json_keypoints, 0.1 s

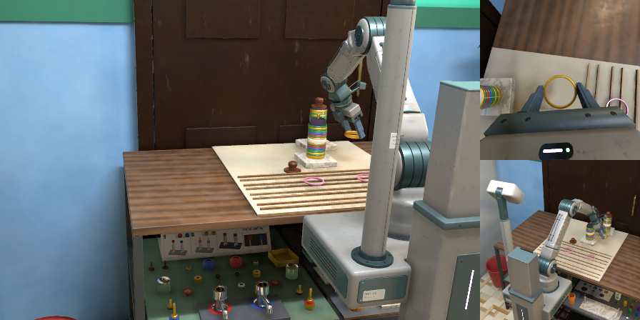R 660 -148 128, 12 -49 -86, -97 -24 -1, 64. Base. Camera -997 682 599, 92 -23 -31, -23 -97 3
{"arm": {"points": [645.5, -89.5, 231.4, 701.5, -137.9, 127.9, 619.4, -158.0, 127.4]}, "base": [0.0, 0.0, 0.000]}

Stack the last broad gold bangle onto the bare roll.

{"arm": {"points": [655.4, -56.5, 276.3, 707.2, -107.0, 172.8, 630.5, -123.7, 172.3]}}
